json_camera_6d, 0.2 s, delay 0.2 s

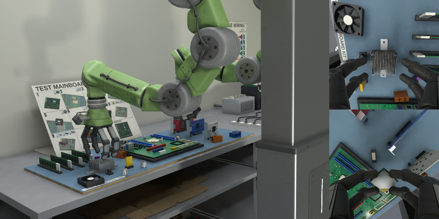R 82 43 1582, 5 98 16, 100 -5 0, 17, tips 18 -17 130, 18 16 130, -18 17 130, -18 -17 131. L -206 141 1260, 4 99 16, -71 -8 70, 67, tips 18 41 143, 18 -42 143, -18 -42 143, -18 42 143. Base. Camera 1258, -4 -99 -16
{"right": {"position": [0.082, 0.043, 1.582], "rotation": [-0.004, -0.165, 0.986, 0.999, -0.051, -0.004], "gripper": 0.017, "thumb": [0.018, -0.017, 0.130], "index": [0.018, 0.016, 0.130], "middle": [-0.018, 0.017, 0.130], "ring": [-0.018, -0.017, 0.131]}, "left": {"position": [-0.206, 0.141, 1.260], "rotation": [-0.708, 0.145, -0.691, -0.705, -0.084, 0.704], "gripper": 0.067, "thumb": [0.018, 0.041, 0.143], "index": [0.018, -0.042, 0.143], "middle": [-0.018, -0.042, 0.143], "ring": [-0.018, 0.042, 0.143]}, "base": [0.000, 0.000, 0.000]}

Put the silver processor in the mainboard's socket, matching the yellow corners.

{"right": {"position": [-0.023, 0.071, 1.545], "rotation": [-0.004, -0.162, 0.987, 0.999, -0.040, -0.003], "gripper": 0.003, "thumb": [0.018, -0.014, 0.129], "index": [0.018, 0.010, 0.127], "middle": [-0.018, 0.011, 0.128], "ring": [-0.018, -0.011, 0.128]}, "left": {"position": [-0.206, 0.141, 1.260], "rotation": [-0.708, 0.146, -0.691, -0.705, -0.084, 0.704], "gripper": 0.067, "thumb": [0.018, 0.041, 0.143], "index": [0.018, -0.042, 0.143], "middle": [-0.018, -0.042, 0.143], "ring": [-0.018, 0.042, 0.143]}, "base": [0.000, 0.000, 0.000]}
